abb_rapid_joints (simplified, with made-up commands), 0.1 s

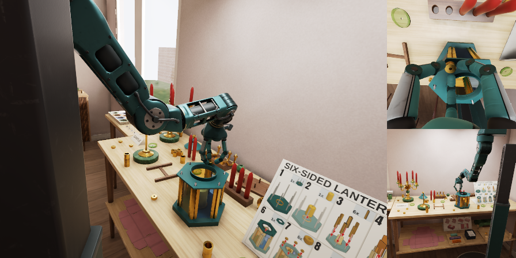R joints 65 28 71 36 -83 113, 343 -413 180, -1 -1 -100, -100 -4 1, 28, tips 0 -22 152, 19 11 152, -19 11 152. Torso joints 832. Base. Camera -343 -199 544, 93 -18 -33, -16 -98 9
MoveAbsJ [64.8,28.3,71.1,35.9,-82.9,113.5], v10, fine, tool0;
g_MoveTo 27.7;
Set_thumb [0.0,-22.1,151.8];
Set_index [19.3,11.1,151.7];
Set_middle [-19.1,11.0,152.3];
Set_torso [832.1];
Set_base [0.0,0.0,0.0];

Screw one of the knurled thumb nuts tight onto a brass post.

MoveAbsJ [65.5,36.3,57.1,39.7,-96.7,87.0], v600, fine, tool0;
g_MoveTo 30.8;
Set_thumb [0.0,-23.2,151.4];
Set_index [19.7,11.5,151.7];
Set_middle [-20.4,12.1,152.3];
